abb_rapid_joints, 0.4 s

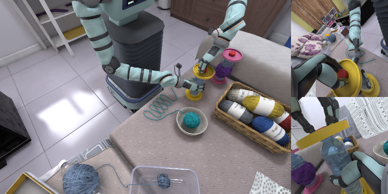R joints 33 9 -36 77 23 -8 73, 538 82 88, 12 93 -34, 99 -14 -3, 28, tips 17 18 103, 18 58 105, 4 59 105. L joints 88 55 -80 98 111 -48 -23, 535 60 200, 1 1 -100, -4 100 1, 23, tips 13 -21 104, 17 -56 105, 3 -56 105. Torso joints 84. Camera 734 -471 677, -46 37 -81, 67 74 -4
T_ROB_R: MoveAbsJ [32.8,9.4,-36.4,76.7,22.7,-8.4,73.2], vmax, fine, tool0;
T_ROB_R: g_MoveTo 28.1;
T_ROB_R: Set_thumb [17.0,17.9,103.3];
T_ROB_R: Set_index [17.9,58.2,104.5];
T_ROB_R: Set_middle [3.8,58.9,104.8];
T_ROB_L: MoveAbsJ [87.5,54.5,-80.2,98.1,111.1,-47.8,-22.6], vmax, fine, tool0;
T_ROB_L: g_MoveTo 22.6;
T_ROB_L: Set_thumb [12.9,-21.0,104.3];
T_ROB_L: Set_index [17.4,-56.4,105.1];
T_ROB_L: Set_middle [2.6,-56.0,105.3];
Set_torso [83.7];

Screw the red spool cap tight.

T_ROB_R: MoveAbsJ [32.8,9.6,-36.5,76.9,23.0,-8.5,73.4], vmax, fine, tool0;
T_ROB_R: g_MoveTo 12.6;
T_ROB_R: Set_thumb [19.0,35.0,100.1];
T_ROB_R: Set_index [17.1,46.7,102.3];
T_ROB_R: Set_middle [3.8,53.1,102.9];
T_ROB_L: MoveAbsJ [88.5,41.1,-74.1,75.4,142.4,-88.7,-64.1], vmax, fine, tool0;
T_ROB_L: g_MoveTo 7.6;
T_ROB_L: Set_thumb [15.0,-46.7,95.3];
T_ROB_L: Set_index [17.1,-40.1,99.8];
T_ROB_L: Set_middle [3.6,-47.2,102.2];
